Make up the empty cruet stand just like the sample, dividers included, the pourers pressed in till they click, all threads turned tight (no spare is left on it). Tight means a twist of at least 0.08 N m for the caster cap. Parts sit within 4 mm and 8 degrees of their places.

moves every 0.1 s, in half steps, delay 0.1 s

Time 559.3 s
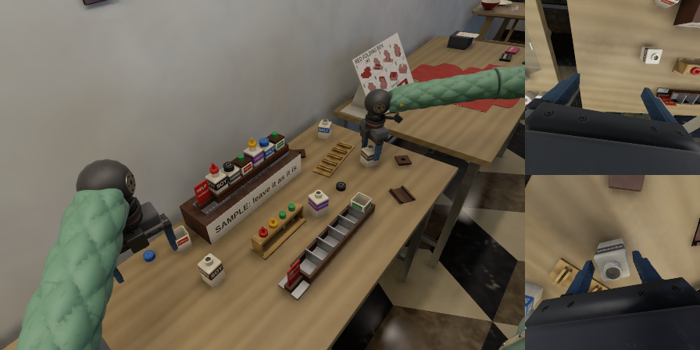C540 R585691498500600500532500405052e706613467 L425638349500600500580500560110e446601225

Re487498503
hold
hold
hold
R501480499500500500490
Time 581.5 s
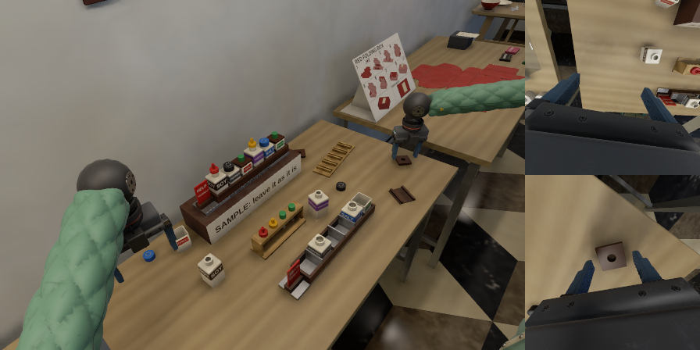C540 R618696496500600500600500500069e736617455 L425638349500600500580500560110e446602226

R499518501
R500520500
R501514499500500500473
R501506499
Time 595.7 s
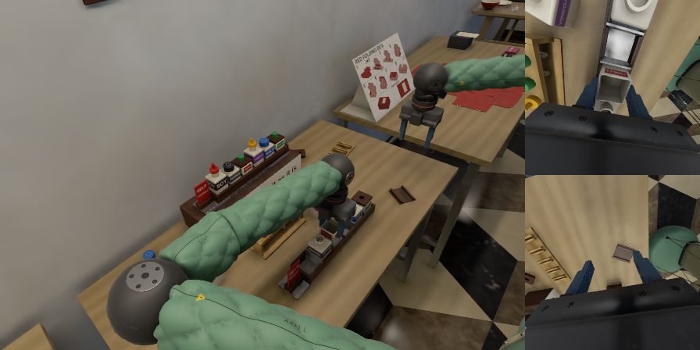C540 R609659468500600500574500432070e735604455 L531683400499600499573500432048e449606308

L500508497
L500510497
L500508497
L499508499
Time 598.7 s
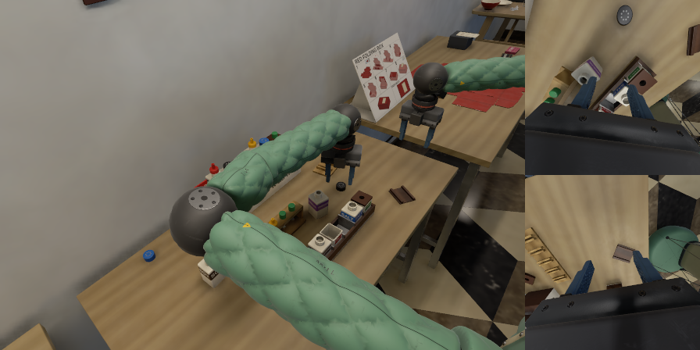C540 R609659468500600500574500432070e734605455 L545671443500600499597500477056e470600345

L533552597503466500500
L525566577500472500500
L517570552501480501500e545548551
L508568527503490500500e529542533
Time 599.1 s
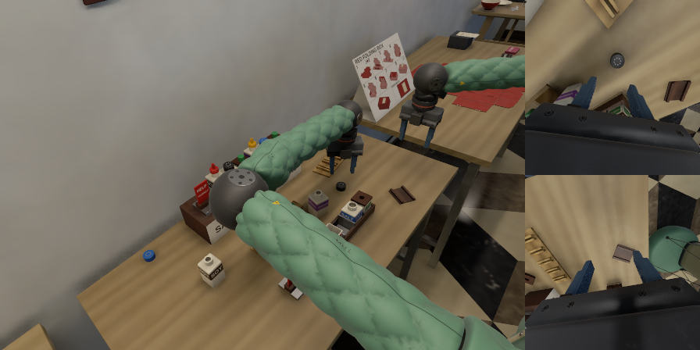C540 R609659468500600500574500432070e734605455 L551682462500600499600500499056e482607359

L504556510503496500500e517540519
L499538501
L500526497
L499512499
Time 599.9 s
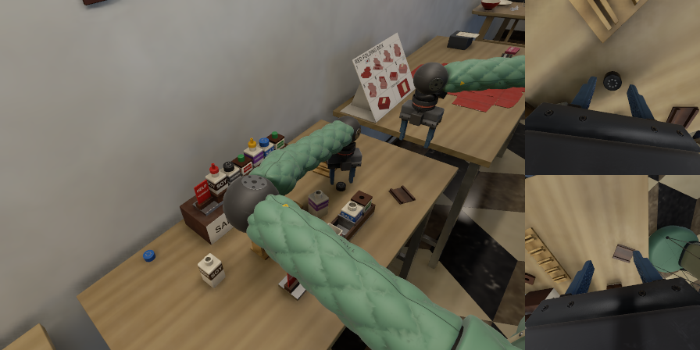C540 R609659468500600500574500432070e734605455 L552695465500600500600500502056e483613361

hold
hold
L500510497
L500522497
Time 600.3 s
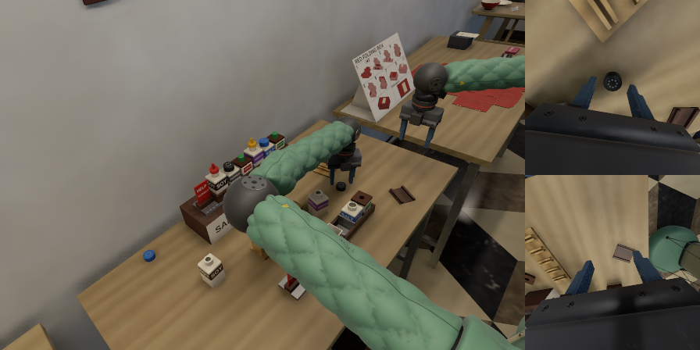C540 R609659468500600500574500432070e734605455 L552696465500600500600500502056e483614361

L499526496
L500518497501500499474
hold
hold
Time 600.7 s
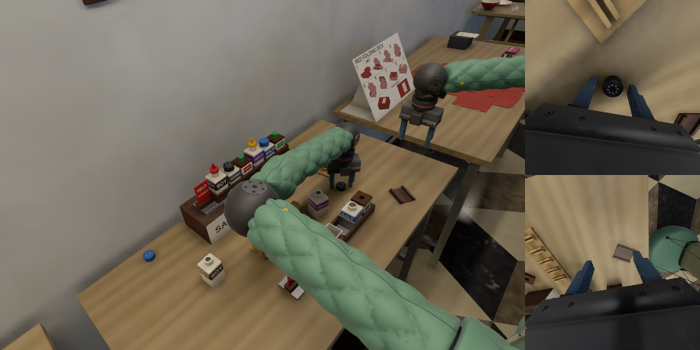C540 R609659468500600500574500432070e734605455 L552701465500600500600500502052e483617361

L499496499
hold
hold
L500498497500500500495
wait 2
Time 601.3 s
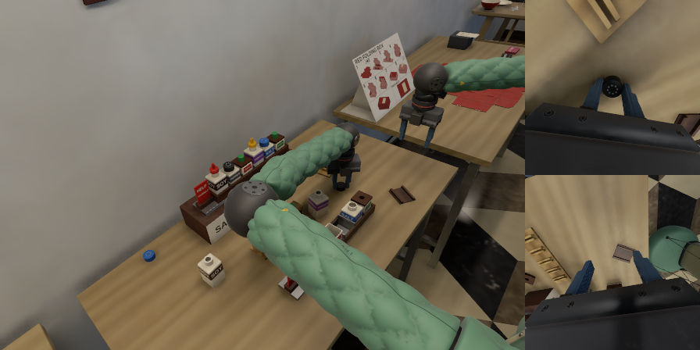C540 R609659468500600500574500432070e734605455 L552701465500600500600500502034e483617361

L500478497
L498452494500498500500e504480504
Re493498504 L494420484500490500500e495460494
L488400468500478500500e484446479
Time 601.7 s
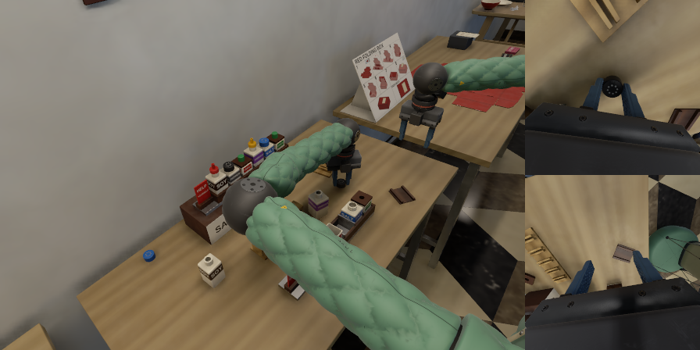C540 R609659468500600500574500432070e734603455 L551692464500600500600500505034e482611360

L481400445500464500500
L472400429500452500500
L465424413499442499500
L462440406499436499500e450462432
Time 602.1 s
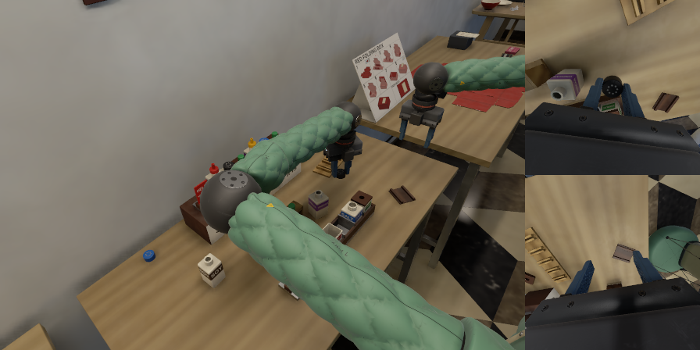C540 R609659468500600500574500432070e734605455 L546674450500600501593500537034e472599348

L462456403499432499500
L460464401500430500500
R500498497 L461476399497430500500
L459480397499428499500e456482421
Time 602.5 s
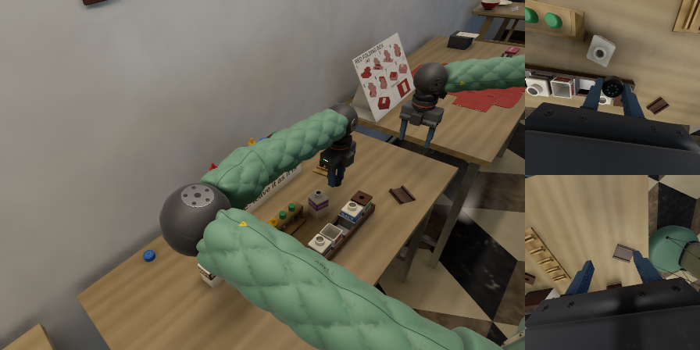C540 R609659468500600500574500432070e735605455 L538666430500600501563499577034e461592330

L459488397499430499500e458482417
L459492397500430500500e460486413
L457502394499428501500e461496411
L459506400500430500500e465502413
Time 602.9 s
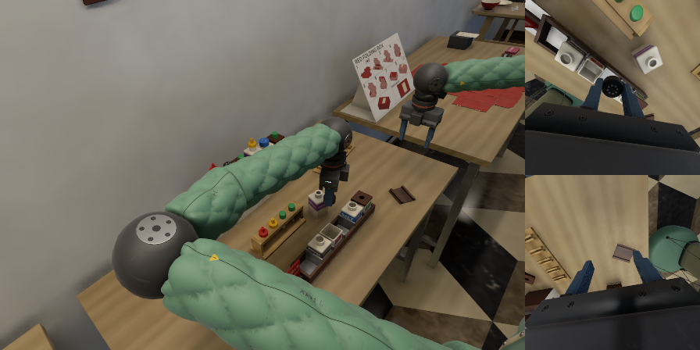C540 R609659468500600500574500432070e735604455 L529665408500600501516499599034e453588310

L464514409499436499500e471508422
L468522419499444499500
L477528441499460501500
L484534461499474501500
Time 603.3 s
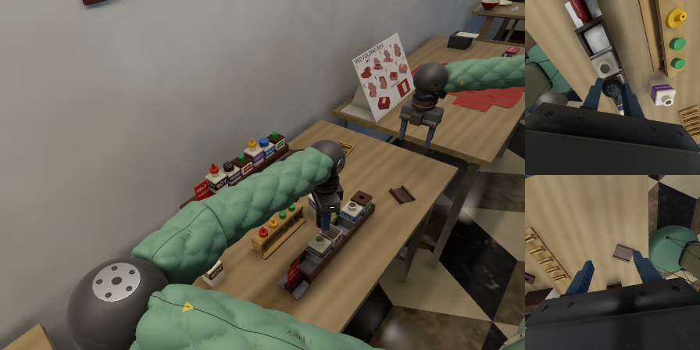C540 R609659468500600500574500432070e735604455 L523670392500600501477499597034e447590294

L494528481500488500500
L499520493
L500514497
L499510499
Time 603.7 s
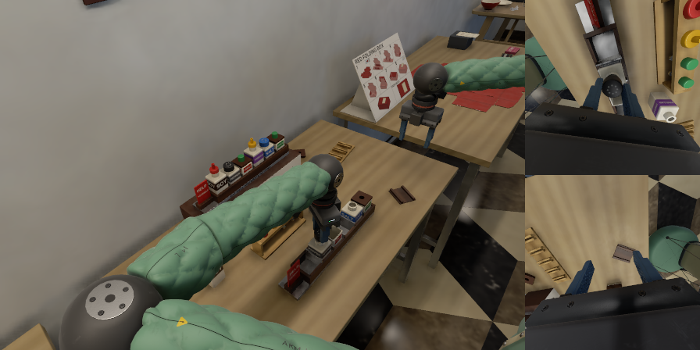C540 R609659468500600500574500432070e735604455 L522675390500600500472500596034e446593293

L499504499
L500502497
hold
hold
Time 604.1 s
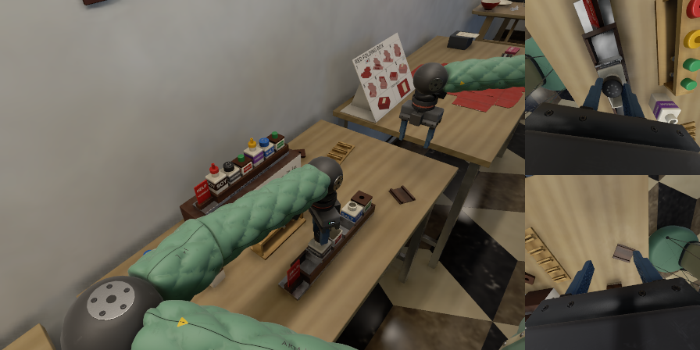C540 R609659468500600500574500432070e735604455 L522676390500600500472499596034e446593293

hold
L499498499
L497502497
L497504497
L499504496
L500504497
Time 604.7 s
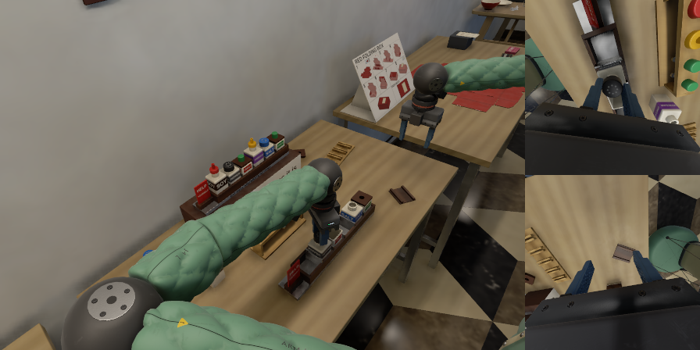C540 R609659468500600500574500432070e735604455 L522677390500600501472499596034e446594293

L500506497
hold
hold
L500498497
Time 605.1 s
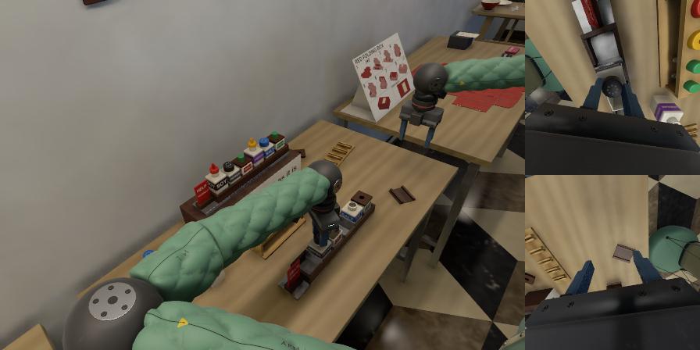C540 R609659468500600500574500432070e735604455 L522678390500600500472499596034e446595293

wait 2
L500498497500542500500e502502509
L500498497499586499500
L499498496500606500500e501512507
L499498496500606500500
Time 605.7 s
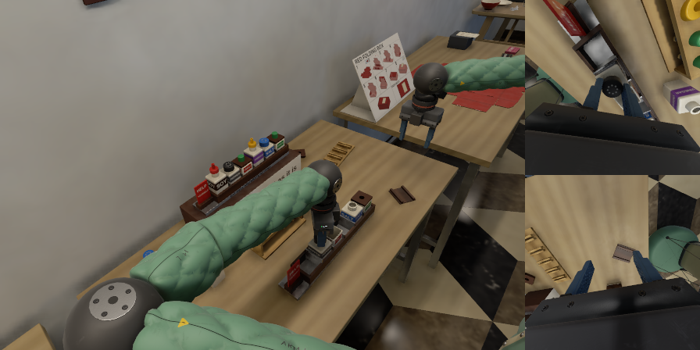C540 R609659468500600500574500432070e735604455 L522678390500600500520500598034e446595293

L499498496500608500500e501510507
L500498497500606500500
L500498497499608501500e500510508
L499498499499606501500
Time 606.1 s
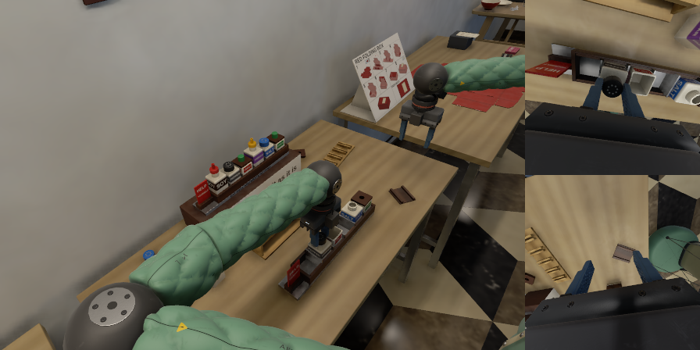C540 R609659468500600500574500432070e735604455 L522678390500600500583500555034e445597292

L499498499500608500500e500508506
L497498497500608500500
L499498496499608501500
L500498497499606501500e498508507
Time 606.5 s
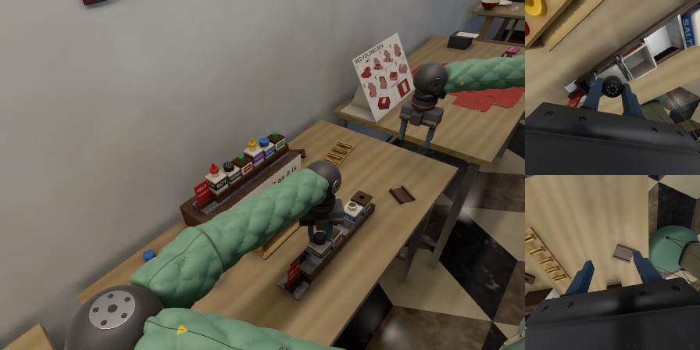C540 R609659468500600500574500432070e735605455 L522678390500600500598500480034e445598292

L500498497500606500500
L500498497500606500500e500508506
L499498499500608500500
L499498499500608500500e500506506
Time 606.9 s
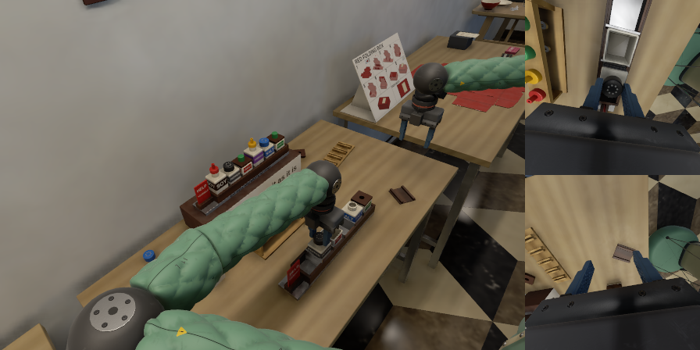C540 R609659468500600500574500432070e735605455 L522679390500600500556500417034e445599292

L499498499500608500500
L500498497500606500500e500506506
L500498497500608500500
L500498497500608500500e501510510
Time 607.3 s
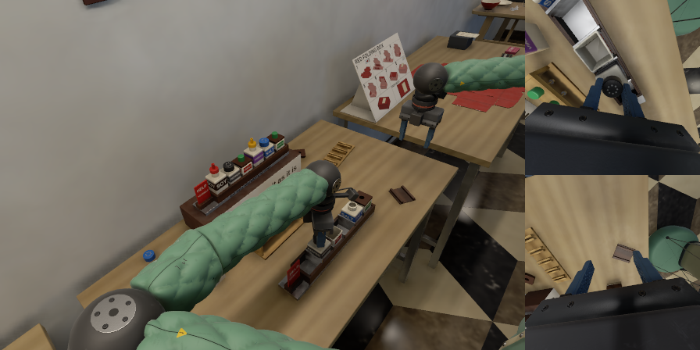C540 R609659468500600500574500432070e735605455 L522679390500600500482500402034e445600292

L500498497500608500500
L500498497500606500500e500506506
L500500497500608500500
L501498499500610500500e500506506
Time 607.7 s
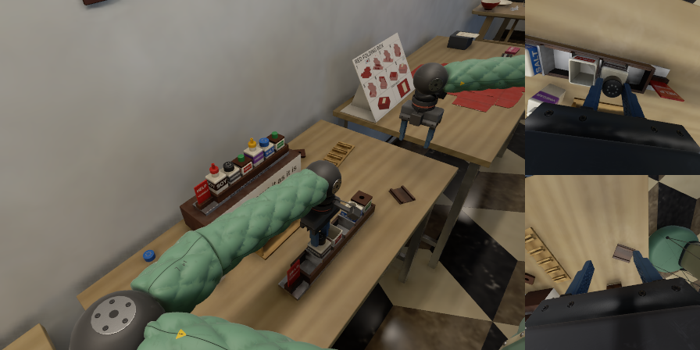C540 R609659468500600500574500432070e735605455 L522679390500600500413499451034e445601292

L500498497500608500500
L500498497500606500500
L500498497501608499500e500510503
L500498497500600500500
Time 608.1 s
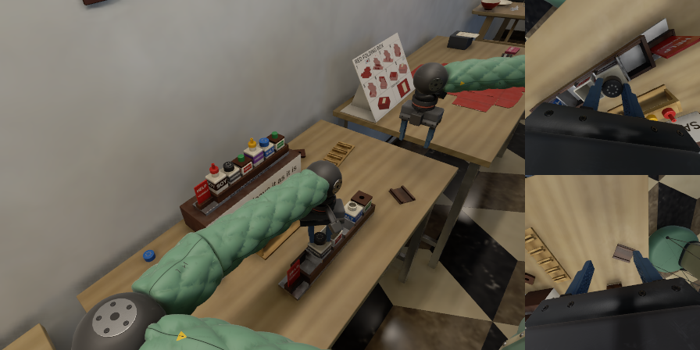C540 R609659468500600500574500432070e735605455 L522679390500600500402500517034e444603292

L500498497500564500500
L500498497500524500500
hold
L499498499500500500500
